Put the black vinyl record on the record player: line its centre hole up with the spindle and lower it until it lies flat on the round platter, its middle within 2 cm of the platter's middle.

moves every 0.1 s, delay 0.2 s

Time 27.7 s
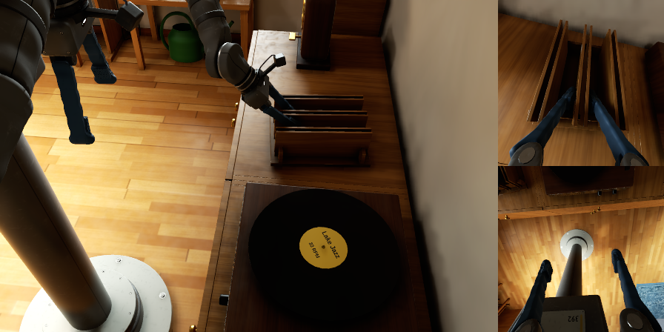C548 R440612381500600500498500400124e436569300 L531697469570571495494499400021e450602528

hold
hold
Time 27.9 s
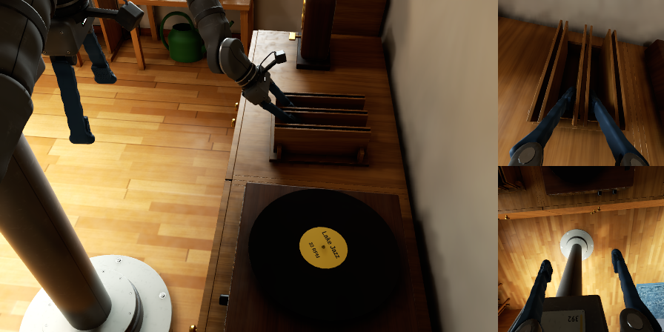C548 R440612381500600500498500400124e437569300 L531697471570571493490499400021e447602532

hold
hold
hold
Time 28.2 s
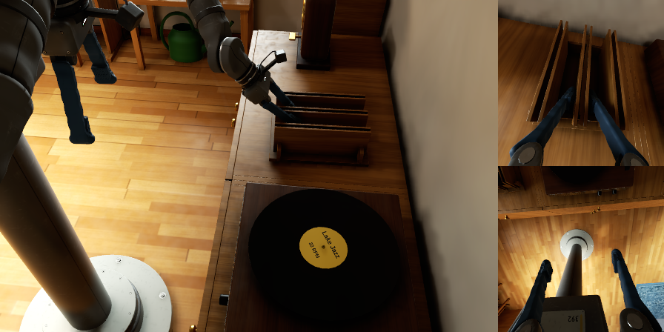C548 R440612381500600500498500400124e437569300 L531697471570571493490499400021e446602532

L501496499
hold
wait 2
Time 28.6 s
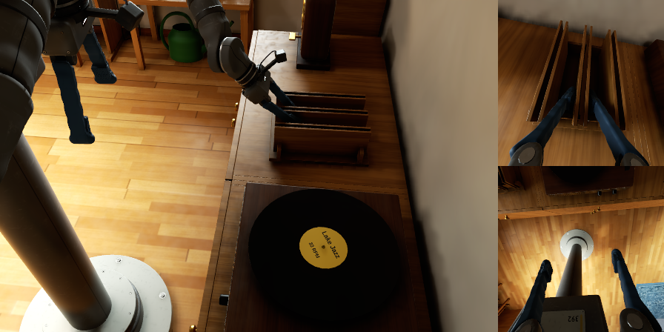C548 R440612381500600500498500400124e437569300 L531696471570571493490499400021e446602532

hold
L499498500501501499525
